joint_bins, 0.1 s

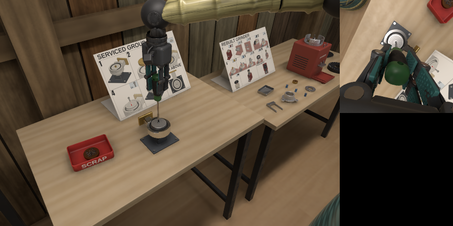R joints 114 13 71 84 -64 -79 -60, 776 116 258, -1 4 -100, 82 57 2, 31. Torso joints 656. Camera 77 317 704, 74 -26 -62, -34 -94 -2

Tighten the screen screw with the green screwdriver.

133 127 123 130 131 133 168 49 127
